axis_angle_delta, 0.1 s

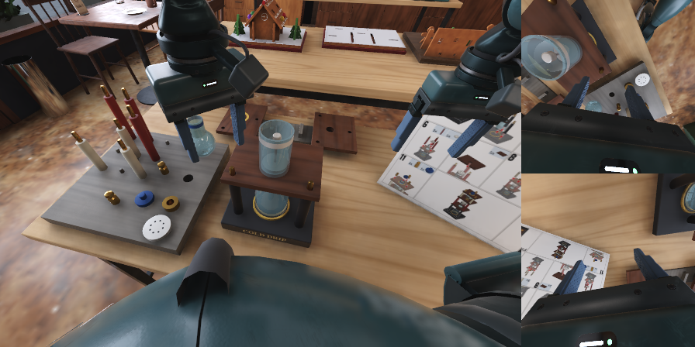R 327 -358 921, -1 1 -100, 34 94 1, 88. L 362 5 957, 1 0 -100, -34 94 0, 65. Base. Head -11 49. Camera 106 -15 1174, 64 -12 -76, -19 -98 0

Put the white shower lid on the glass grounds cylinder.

right position: 0.0 0.0 0.0
left position: -0.3 4.1 -3.7; rotation: 0.86 0.51 -0.01 0.3; gripper: 7.6
base: 0.0 0.0 0.0
